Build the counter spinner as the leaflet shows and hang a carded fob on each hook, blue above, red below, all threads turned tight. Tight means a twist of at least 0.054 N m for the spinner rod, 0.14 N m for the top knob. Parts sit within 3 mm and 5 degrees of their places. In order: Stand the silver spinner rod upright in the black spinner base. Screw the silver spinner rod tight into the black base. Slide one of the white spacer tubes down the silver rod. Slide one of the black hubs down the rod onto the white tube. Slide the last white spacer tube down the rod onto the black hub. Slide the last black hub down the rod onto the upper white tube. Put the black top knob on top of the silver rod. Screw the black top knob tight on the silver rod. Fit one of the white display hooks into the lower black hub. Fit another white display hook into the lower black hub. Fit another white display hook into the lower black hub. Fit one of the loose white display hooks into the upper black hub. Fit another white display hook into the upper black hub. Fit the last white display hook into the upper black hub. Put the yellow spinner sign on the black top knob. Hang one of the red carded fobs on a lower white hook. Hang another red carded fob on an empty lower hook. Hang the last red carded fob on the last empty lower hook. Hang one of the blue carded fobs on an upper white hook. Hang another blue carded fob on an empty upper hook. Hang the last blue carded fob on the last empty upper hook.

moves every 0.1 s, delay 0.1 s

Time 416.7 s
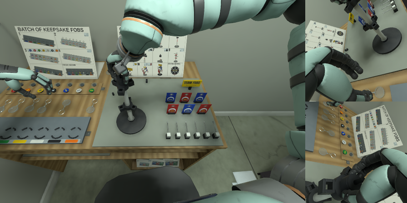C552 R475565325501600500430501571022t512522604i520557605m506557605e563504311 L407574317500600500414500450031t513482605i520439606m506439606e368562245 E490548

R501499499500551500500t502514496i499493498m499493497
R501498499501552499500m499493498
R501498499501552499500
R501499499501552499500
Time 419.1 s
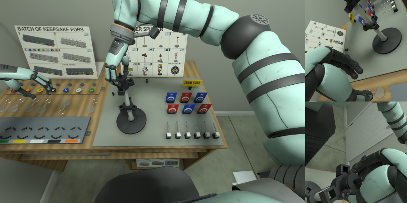C552 R475565325501600500431501428022t512522604i520557605m505556605e558532322 L408574317500600500414500450031t513482605i520439606m506439606e368562245 E490548

R501498498500518501500
R501499498501506501500
Rt502511497i499494498m500495498
Rt502509498i499495499m501496499
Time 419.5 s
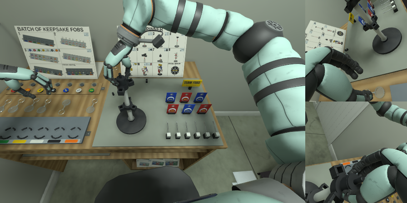C552 R475565324500600501416500446022t512522604i520557605m505556605e562533321 L407574317500600500414500450031t513482605i520439606m506439606e368562245 E490548

Rt501507499i499496499m500497499
R501498499t500503500i500499500m500499500
Rt500501500i500501500m499500500
Rt500499500i500502500m500502500
Ri500502500m500502500
Rt500498500i500503500m500503500
Rt501495500i500505500m500505500
Ri500504500
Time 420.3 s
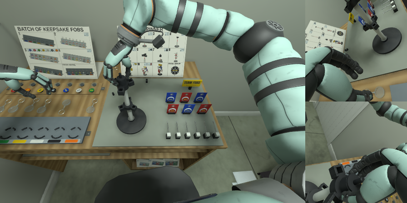C552 R475565325500600501416500446028t512519605i520560605m505559605e562533322 L408574317500600500414500450031t513482605i520439606m506439606e368562245 E490548

hold
Rm501502500
R502499499
hold
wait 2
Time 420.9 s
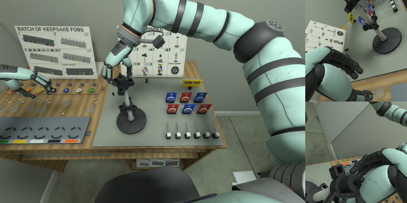C552 R475565325500600501416500446036t513515605i520563605m506564605e563533322 L408574317500600500414500450031t513482605i520439606m506439606e368562245 E490548

R501498499500498500500
R501499499500487500500
R501499499500474500500
R501499499500461499500
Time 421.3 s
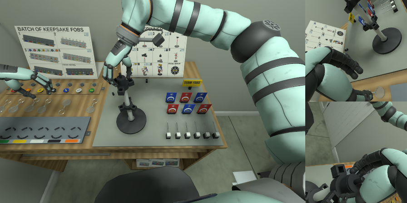C552 R475565325500600501428500430036t513515605i520563605m506564605e558532322 L407574317500600500414500450031t513482605i520439606m506439606e368562245 E490548

R501499499500452499500
R500498498500449500500
R501498498500449500500
R502498498501448500500
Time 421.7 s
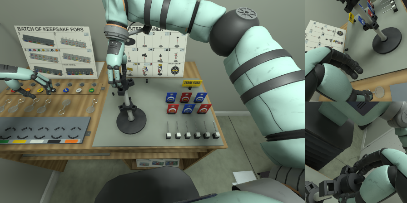C552 R475565325499600500495500400036t513515605i520563605m506564605e539524318 L408574317500600500414500450031t513482605i520439606m506439606e369562245 E490548

R502498498501448500500
R501498498501449499500
R501498498501449499500
R502498498501448500500
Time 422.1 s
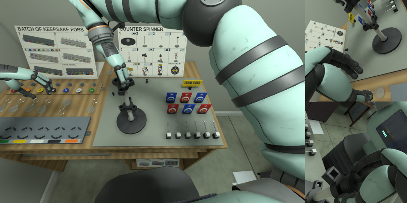C552 R475565325499600499567500426036t513515605i520563605m506564605e521514307 L408574317500600500414500450031t513482605i520439606m506439606e369562245 E490548

R503498499501448500500
R503499499502448499500
R502499499502448499500
R502498499501448500500
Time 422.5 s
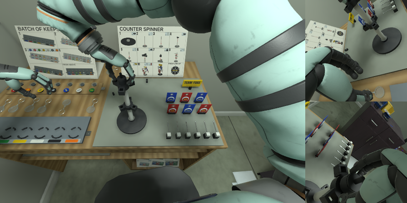C552 R475565325500600499600500496036t513515605i520563605m506564605e518504300 L408574317500600500414500450031t513482605i520439606m506439606e369562245 E490548

R502498499500448500500e518484500
R502498499500449500500
R501498499500450500500
R501498499500449500500
